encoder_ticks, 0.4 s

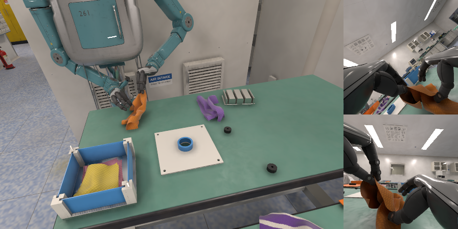R joints 1 1 -63 64 -110 -52 163, 342 77 48, 63 58 -51, 76 -32 57, 59, tips 15 10 124, 21 84 125, 4 84 125. L joints -18 41 -43 111 -103 -30 123, 319 140 107, 65 -28 -70, -65 28 -71, 0, tips 14 -40 125, 19 -51 125, 4 -50 125. Torso joints 436. Base. Camera 1102 175 503, -81 10 -57, 18 98 -8
2057,2065,1328,2780,794,1460,3906,59,15,10,124,21,84,125,4,84,125,1840,2517,1557,3308,882,1701,3446,0,14,-40,125,19,-51,125,4,-50,125,436,0,0,2048

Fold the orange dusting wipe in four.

2067,2060,1331,2771,798,1465,3908,60,15,10,124,21,84,125,4,84,125,1840,2517,1557,3308,882,1702,3446,0,17,-62,116,19,-37,119,5,-43,122,436,0,0,2048
